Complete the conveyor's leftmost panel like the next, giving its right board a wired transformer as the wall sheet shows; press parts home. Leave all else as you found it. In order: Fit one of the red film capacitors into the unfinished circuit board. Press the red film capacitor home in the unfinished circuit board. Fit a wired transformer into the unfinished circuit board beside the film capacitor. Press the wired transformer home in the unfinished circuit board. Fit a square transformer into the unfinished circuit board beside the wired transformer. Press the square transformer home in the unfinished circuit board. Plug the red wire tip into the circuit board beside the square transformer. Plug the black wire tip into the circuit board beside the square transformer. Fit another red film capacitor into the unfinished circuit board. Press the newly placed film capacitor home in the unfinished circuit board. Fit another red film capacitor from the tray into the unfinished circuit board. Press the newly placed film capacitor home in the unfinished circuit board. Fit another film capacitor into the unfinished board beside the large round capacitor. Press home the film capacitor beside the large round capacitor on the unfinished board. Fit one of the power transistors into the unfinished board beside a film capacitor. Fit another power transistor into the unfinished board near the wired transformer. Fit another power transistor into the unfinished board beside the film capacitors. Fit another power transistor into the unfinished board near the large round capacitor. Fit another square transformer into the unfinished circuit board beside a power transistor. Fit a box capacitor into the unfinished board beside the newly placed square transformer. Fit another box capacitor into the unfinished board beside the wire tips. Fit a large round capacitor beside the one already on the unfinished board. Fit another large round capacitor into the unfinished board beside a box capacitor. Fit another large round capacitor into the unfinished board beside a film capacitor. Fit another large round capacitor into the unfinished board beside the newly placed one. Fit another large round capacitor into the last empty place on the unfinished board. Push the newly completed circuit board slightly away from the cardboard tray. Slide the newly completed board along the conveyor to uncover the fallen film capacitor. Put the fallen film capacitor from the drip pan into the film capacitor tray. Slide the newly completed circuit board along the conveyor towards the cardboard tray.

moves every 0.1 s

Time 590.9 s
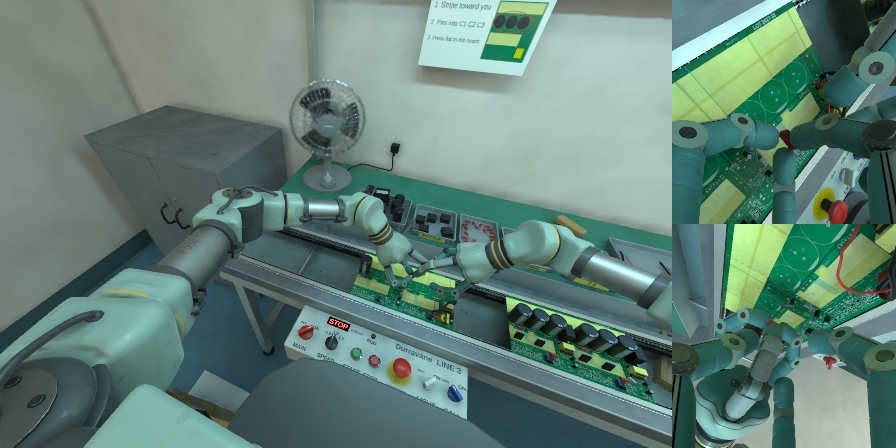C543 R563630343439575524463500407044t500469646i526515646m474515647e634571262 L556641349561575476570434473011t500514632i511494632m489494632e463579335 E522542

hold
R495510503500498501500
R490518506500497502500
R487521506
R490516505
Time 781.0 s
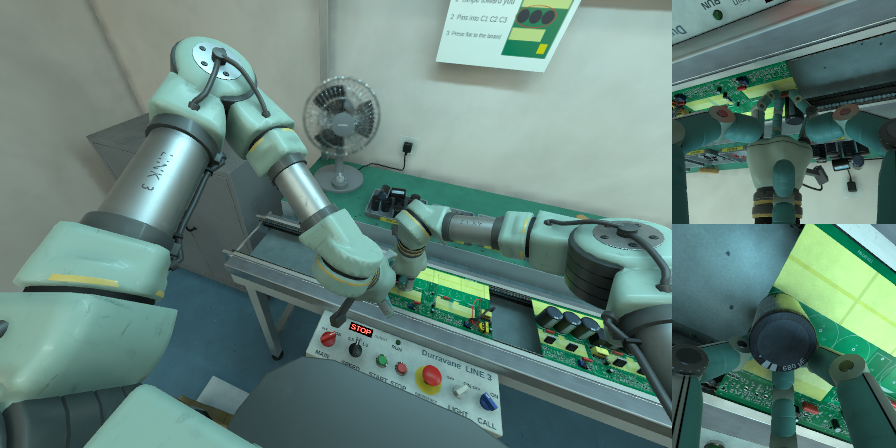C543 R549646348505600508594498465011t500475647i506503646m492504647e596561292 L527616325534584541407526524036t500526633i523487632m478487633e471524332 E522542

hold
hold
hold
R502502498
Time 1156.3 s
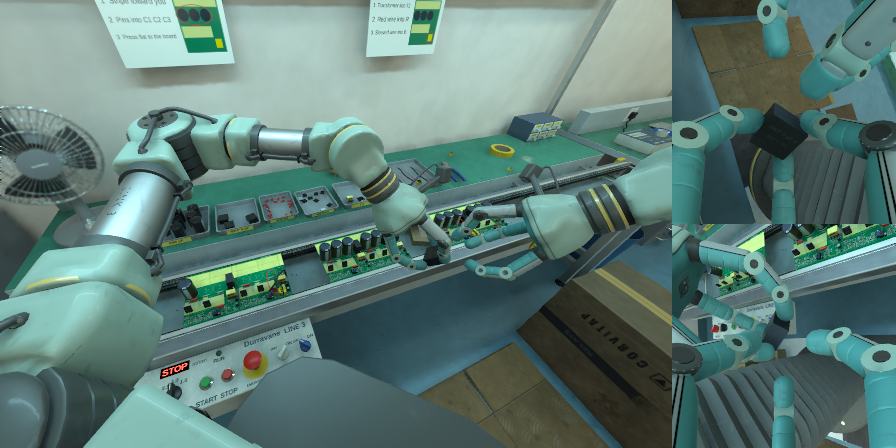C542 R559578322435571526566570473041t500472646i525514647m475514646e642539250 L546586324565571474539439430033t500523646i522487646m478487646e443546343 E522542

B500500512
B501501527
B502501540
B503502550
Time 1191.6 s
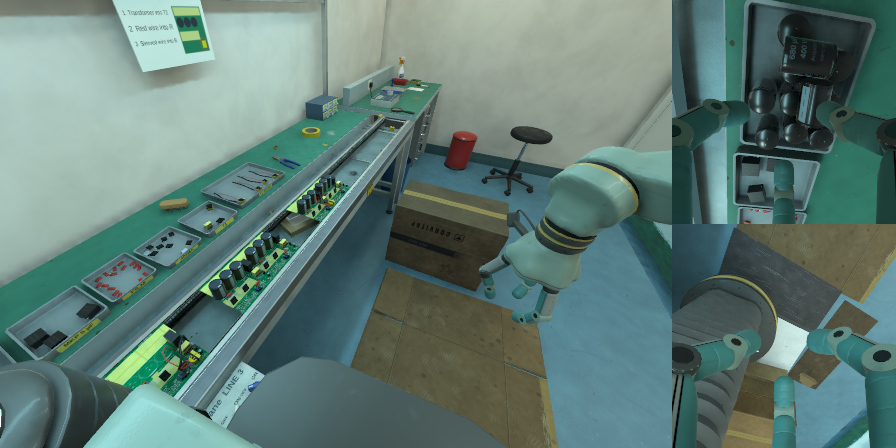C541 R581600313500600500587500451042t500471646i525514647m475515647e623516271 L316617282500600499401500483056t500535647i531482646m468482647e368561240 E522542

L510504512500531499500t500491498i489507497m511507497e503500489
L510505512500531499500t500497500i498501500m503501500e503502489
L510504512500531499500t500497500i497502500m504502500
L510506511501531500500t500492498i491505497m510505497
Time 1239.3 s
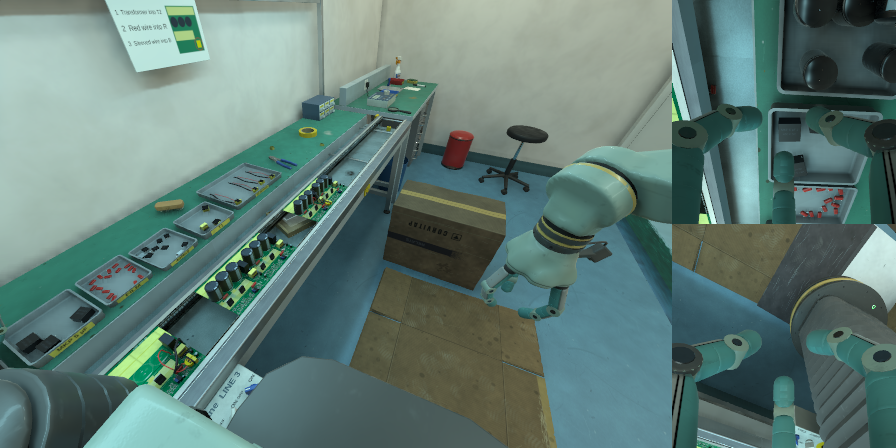C541 R580600314500600501457501409041t500471647i525514647m475514647e622515271 L334623296501600501401501487040t500528646i524486647m476486647e369570241 E522542

L467513490499500501500
L483508495
L494503499
hold
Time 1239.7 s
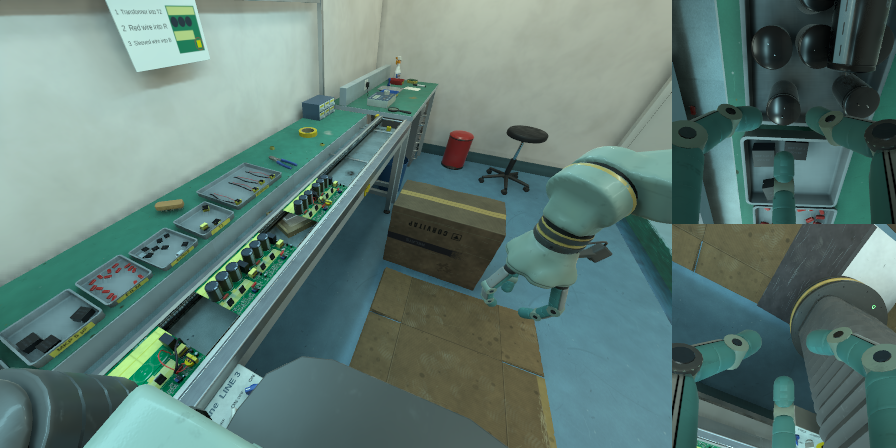C541 R580600314501600501458501409041t500471647i525514647m475514647e623515271 L325627293501600500401501487040t500528646i524486647m476486647e369570243 E522542

hold
hold
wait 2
L501502502
L501502504
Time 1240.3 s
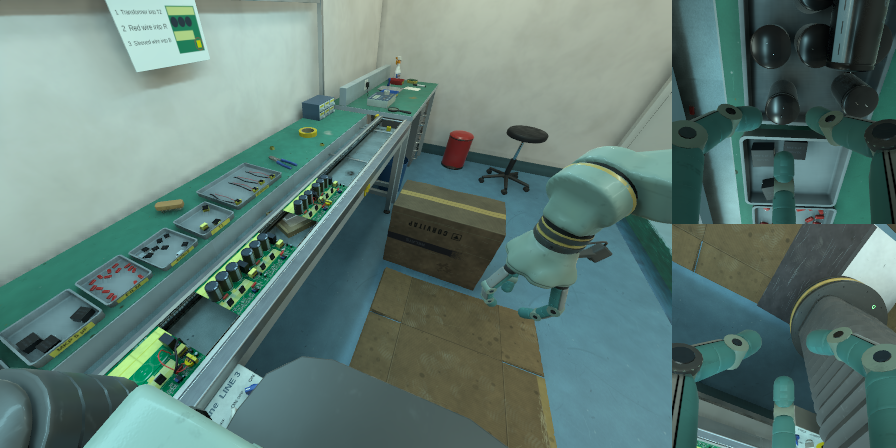C541 R580600314501600501457501409041t500471647i525514647m475514647e623515271 L325627293500600500401500487040t500528646i524486647m476486647e369570243 E522542

L501502504
hold
L502502502
hold
hold
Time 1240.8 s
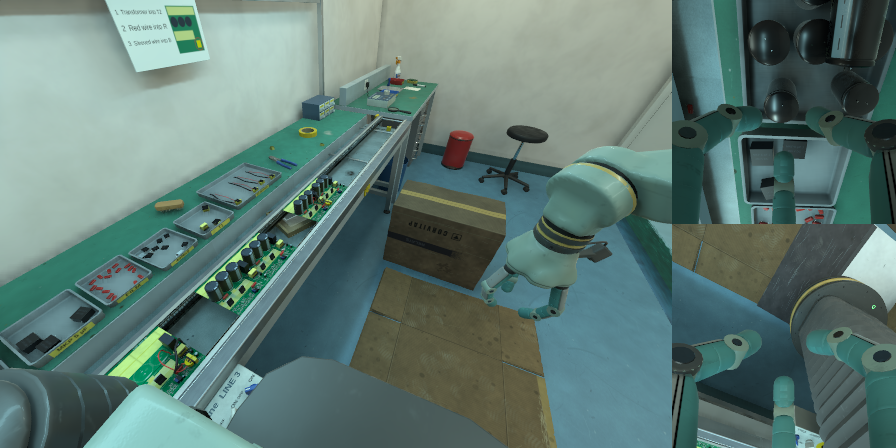C541 R580600314501600501457501409041t500471647i525514647m475514647e623515271 L325627294500600500401500487040t500528646i524486647m476486647e368570244 E522542

L502512499
L502522497e508518481
L502525496e508521482
L502520498e507515483
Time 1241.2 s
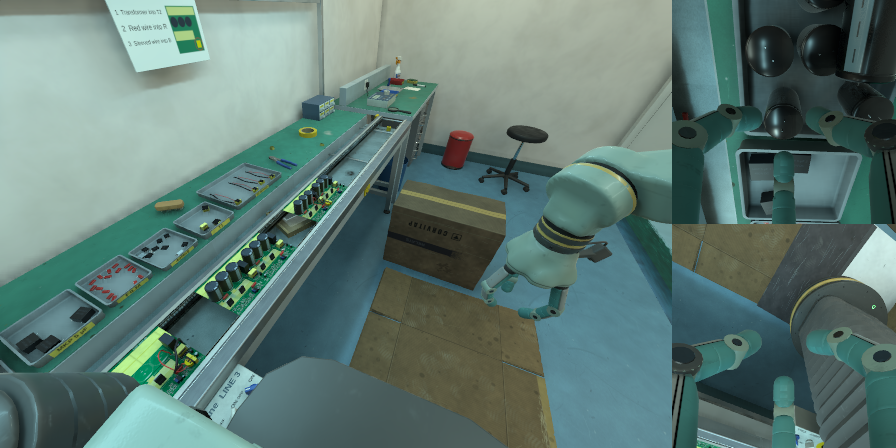C541 R580600314501600501457501409041t500471647i525514647m475514647e623515271 L325634292500600500401500487040t500528646i524486647m476486647e369575243 E522542

L501515500
L501512501
L501510502
L502508501
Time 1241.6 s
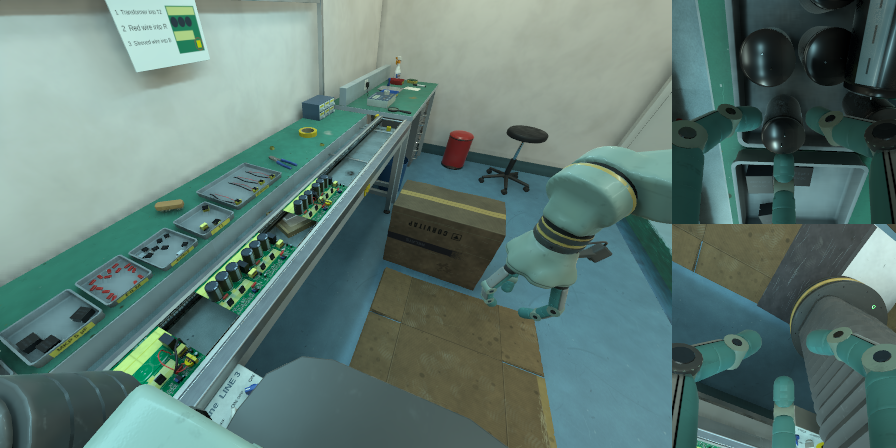C541 R580600314500600501458501409041t500471647i525514647m475514647e623515271 L325638292500600500401500487040t500528646i524486647m476486647e370577244 E522542

L502505501e503500485
Le503498484
hold
Lt500496500i496502500m504502500
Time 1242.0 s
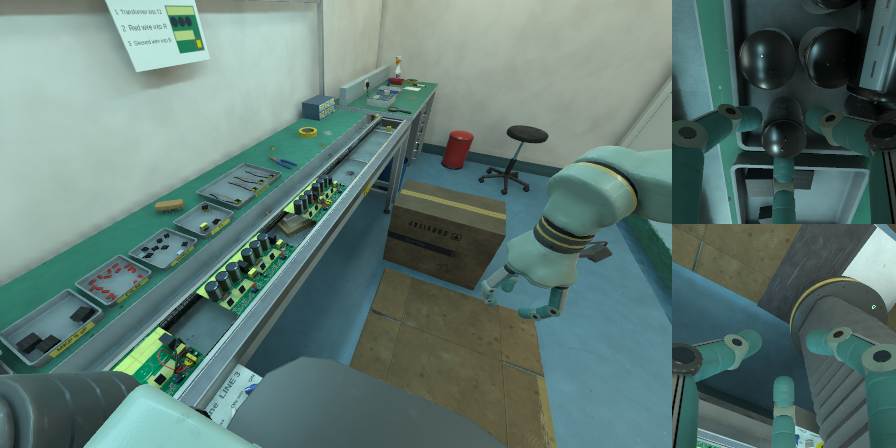C541 R580600314501600501457501409041t500471647i525514647m475514647e623515271 L325638292500600500401500487040t500528646i524486647m476486647e370577243 E522542

Lt500495500i495503500m505503500
hold
Lt500495500i495503500m505503500
Lt500497499i495503498m505503498
Lt500491496i488507494m513507494
L501502501t500485493i481511489m520511489
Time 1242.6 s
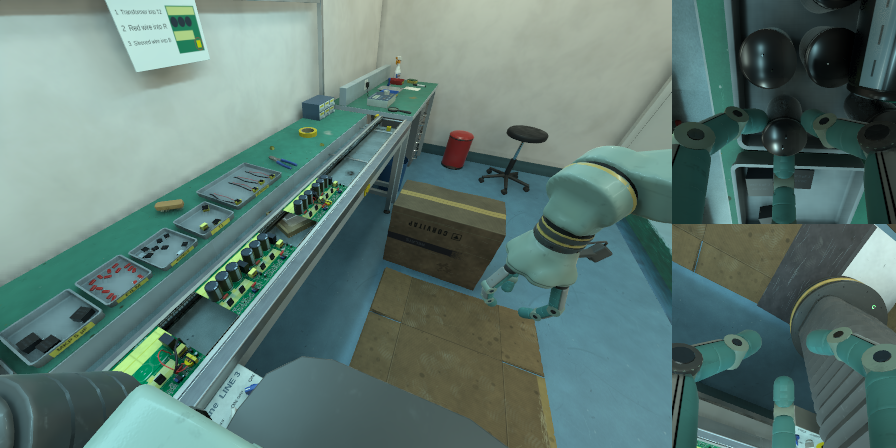C541 R580600314501600501457501409041t500471647i525514647m475514647e623515271 L325638292500600500401500487030t500523646i520489647m480488647e370577243 E522542

Lt500484492i480512488m521512488
hold
Lt500485493
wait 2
R501499505501501504500 L502497501
R501498507502502507500 L502492501
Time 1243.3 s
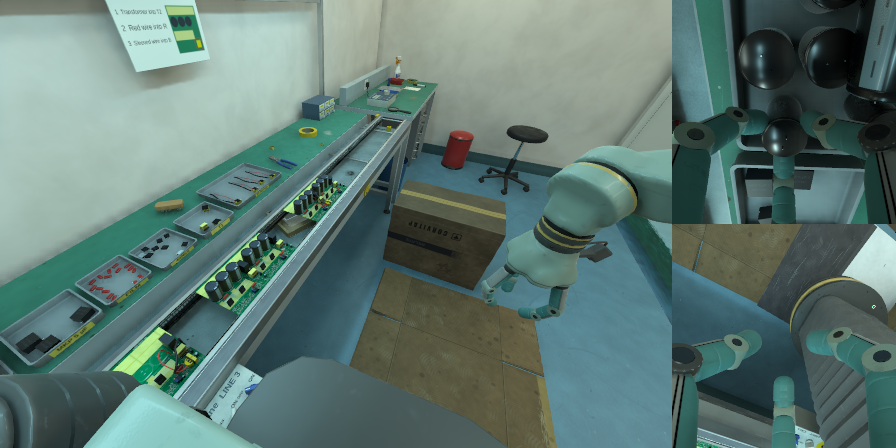C541 R580599314500600501457501410041t500471647i525514647m475514647e623515271 L325638292500600500401500487029t500523646i519489646m481489646e370577243 E522542

R501498508503503510500 L502485501
R501498508504503510500 L502479501
R501498509504503510500 L502476502
R501497509503503510500 L501475502
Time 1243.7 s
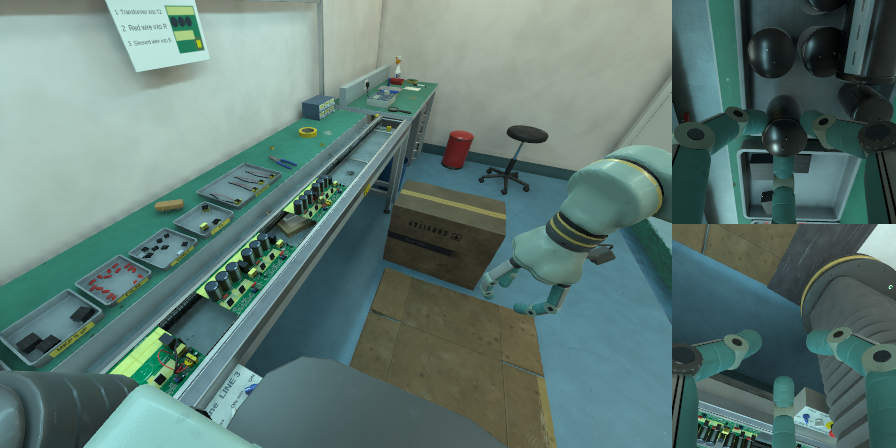C541 R580598316487599506454500411041t500471647i525514647m475514647e628519267 L325631292500600500401500487029t500523646i519489646m481489646e369572243 E522542

R501498509503503510500 L501475501
R500498509503503510500 L501475501
R501498509503503510500 L504475501
R502497509503503510500 L509475503
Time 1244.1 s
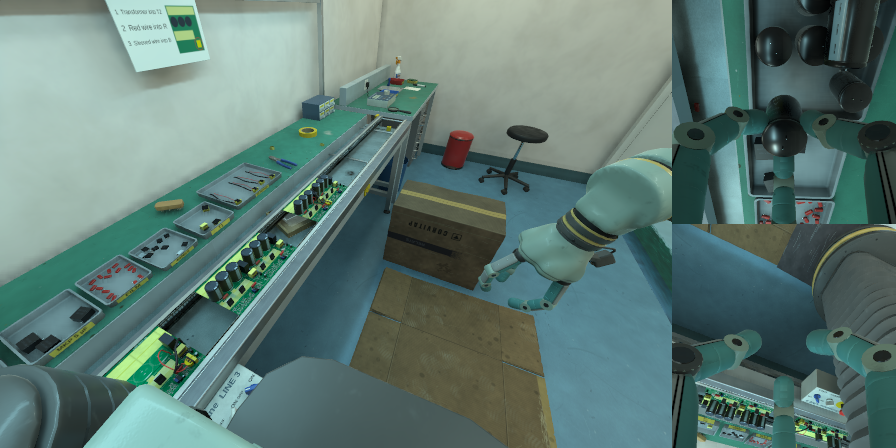C541 R579597318477597510451498413041t500471647i525514647m475514647e632524264 L325623292500600500401500487029t500523646i519489646m481489646e368566242 E522542

R502498508502503510500 L524475507e505492476
R502498508502503510500 L539474511
R501498509502502510500 L551475515
R502498509503502510500 L555477516
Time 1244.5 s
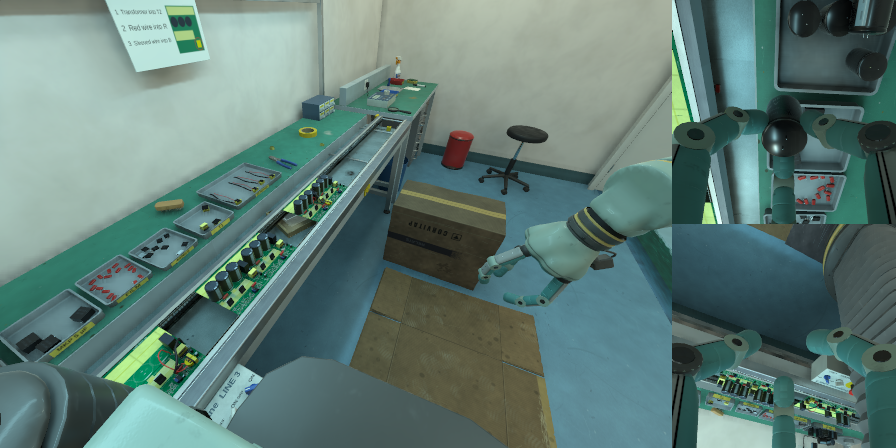C541 R578596321464592515448494415041t500471647i525514647m475514647e636529261 L337612295500600500401500487029t500523646i519489646m481489646e368562240 E522542

R502498509502503510500 L557483517498502496500
R502499509502503511500 L557489518497504491500
R502498509502503511500 L557493519496506488500e502501493
R502499509502502510500 L557495520496507486500e501503496
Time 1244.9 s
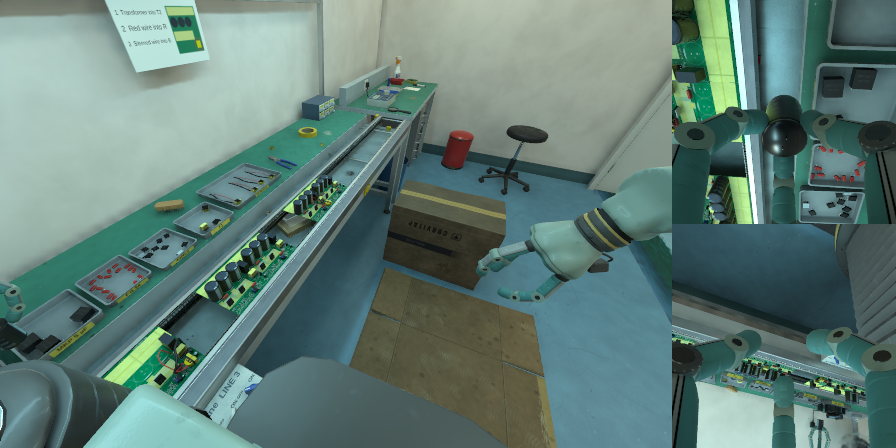C541 R577595323453586519446489416041t500471647i525514647m475514647e638534259 L358606301507600497401507491029t500523646i519489646m481489646e367561243 E522542

R502498509502502510500 L557495519495507486500e501506497
R502500508502503510500 L557496519495507486500
R502497508502503510500 L557495519496506486500i481511490m519513489
R503499508502502510500 L558497519496507486500
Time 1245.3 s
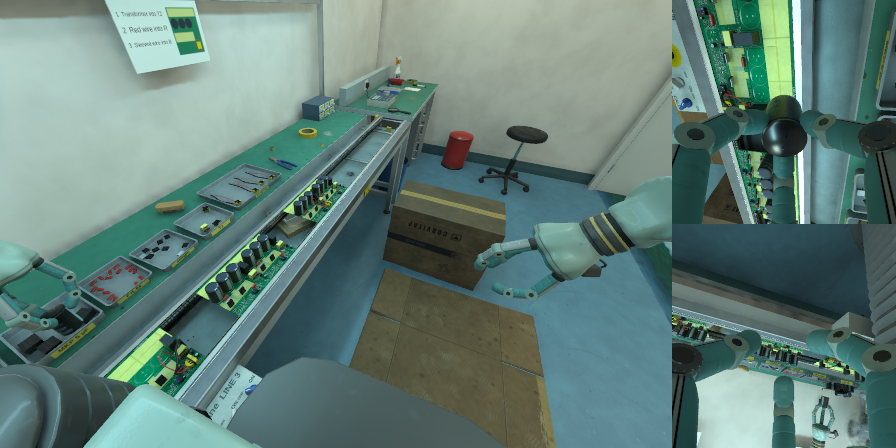C541 R577595326443579523445485418041t500471647i525514647m475514647e640540257 L379605308523597490403523499029t500523646i519489646m480489646e366564253 E522542

R503499509502502511500 L558497519497507485500
R503499509501502511500 L558497520497507485500e501517504
R502499509501502510500 L558497520497506485500e502521506
R502499508501502510500 L558497520497506485500e503522508
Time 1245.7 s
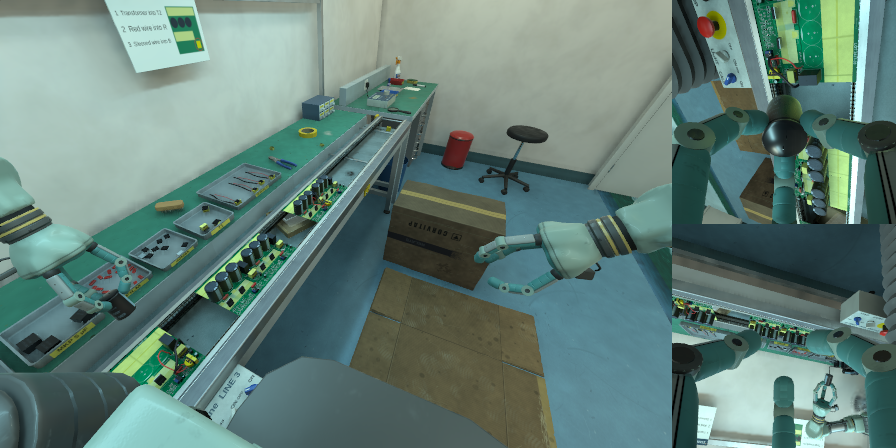C541 R576593328433570526446479419041t500471647i525514647m475514647e642545255 L401602314539591484409540505029t500523646i519489646m480489646e366568266 E522542

R502498509502502510500 L558496520498506485500e504520508
R503499509502502511500 L559497520498506485500e504518508
R503500508501502511500 L560497520499506485500e505517510
R503500508501502511500 L560497520499506485500
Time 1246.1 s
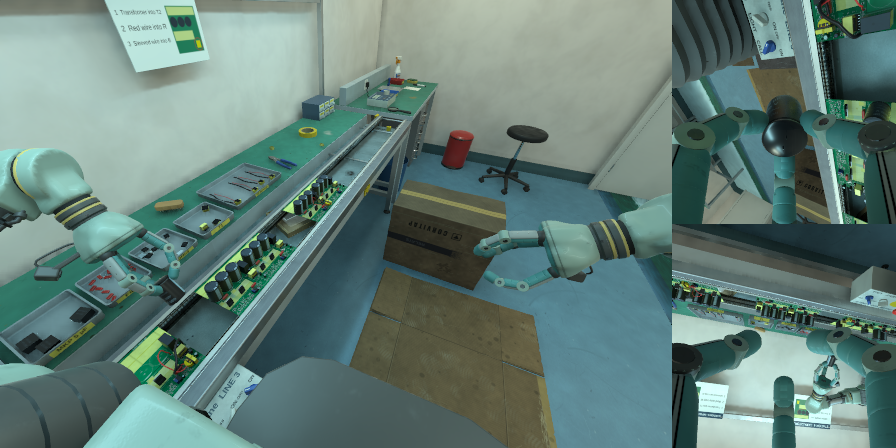C541 R575592330426561529447474419041t500471647i525514647m475514647e643550254 L419599320552583478417554510029t500523646i519489646m480489646e369572279 E522542

R503500509501502510500 L560496520499506484500
R503500509501502510500 L561496520499506484500
R502499509501501510500 L561496520499505484500e502494510
R502500508501501511500 L560496520499505484500e501485510
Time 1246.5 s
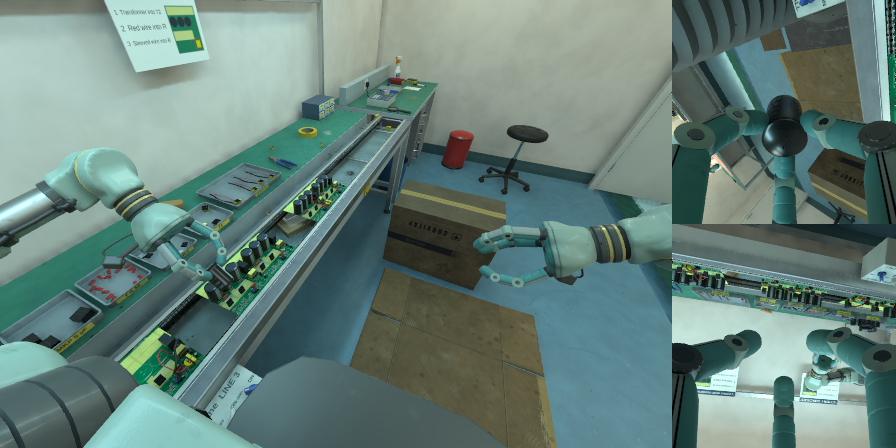C541 R575591332419549532449468420041t500471647i525514647m475514647e643555254 L444597327566570473431570515029t500523646i519489646m480489646e371566292 E522542

R502500509501501511500 L559495520499504484500e503482513
R502500509501501511500 L559495520500504484500e506484515
R502499509501501510500 L559496520500504484500e508488516
R502500509501501510500 L559496519500504484500
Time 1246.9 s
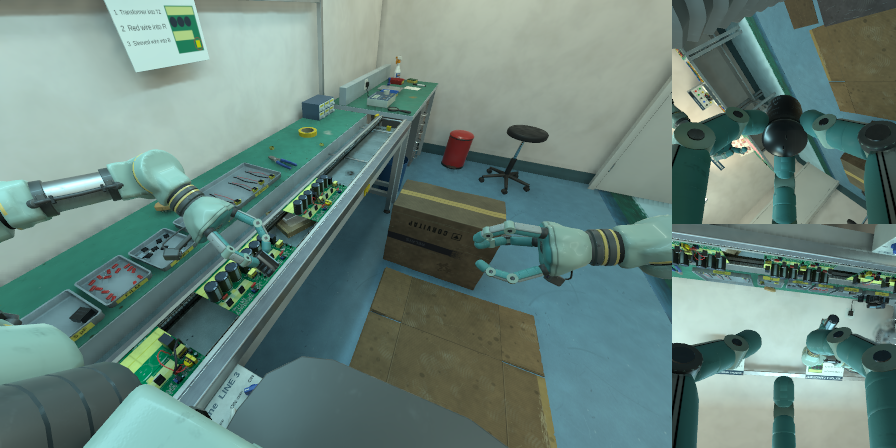C541 R574589335413537534453462420041t500471647i525514647m475514647e642561254 L465595334576557469446582518029t500523646i519489646m480489646e378553307 E522542

R502501509501501511500 L559497519500504484500
R502500509501501511500 L558496520500503484500e512506518
R502500509501501511500 L558497521501503484500
R502500509501501511500 L557497521501502484500
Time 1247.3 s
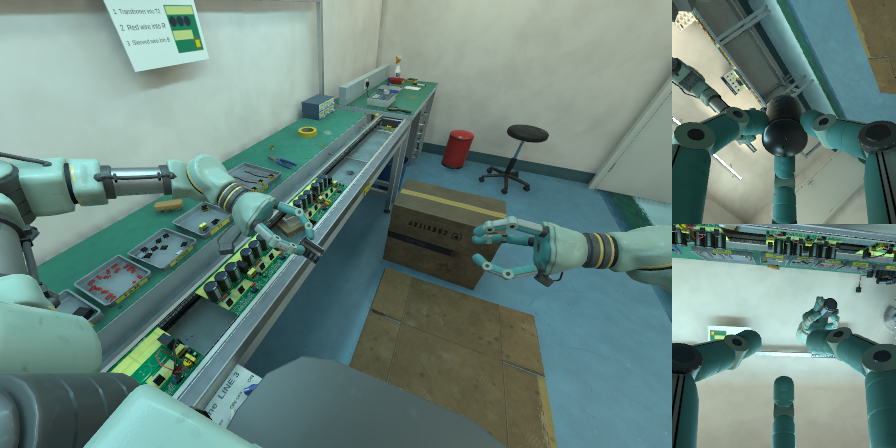C541 R573588337410524535457457421041t500471647i525514647m475514647e641567255 L487592340584541465464591520029t500523646i519489646m480489646e390550323 E522542

R501500509501500511500 L557496521501502484500
R501500509501500511500 L557497521501501484500i482512490m520511489
R501501509501500510500 L557498521501501484500
R501501510501500510500 L557498521502501484500
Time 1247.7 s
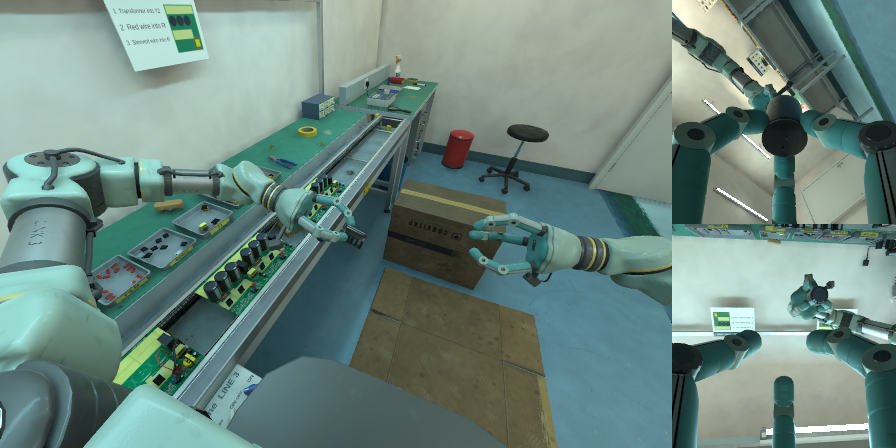C541 R572586339407511536463452420041t500471647i525514647m475514647e640572256 L508589346590524463484596522029t500523646i519489646m481489646e405556336 E522542

R497501510501500509500e505502485 L558498521502501484500
R494501511500500508500 L558498520501500485500
R489502510500500505500 L559499516501500487500
R487503510 L557500510501500489500
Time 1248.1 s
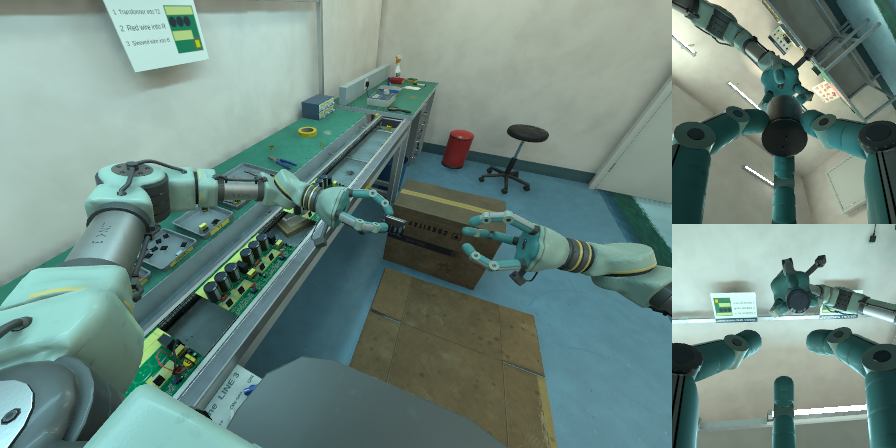C541 R569586342407502536468449420041t500471647i525514647m475514647e638576259 L530588352592507462502597524029t500523646i519489646m481489646e422566345 E522542

R488502509 L548501502501500493500
R491502507 L536502497500499496500
R495502505 L520503497
L509503500
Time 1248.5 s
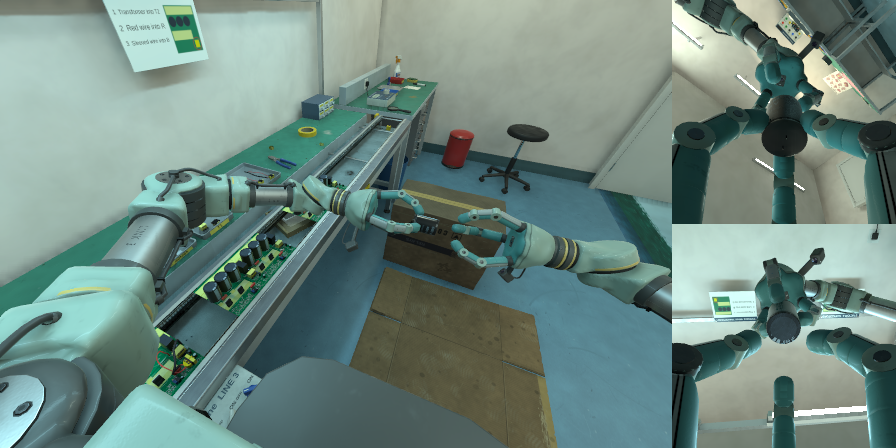C541 R565586343407501536468450420041t500471647i525514647m475514647e636577261 L544587351593502462508597525029t500523646i519489646m481489646e433571348 E522542

hold
hold
hold
B500499503
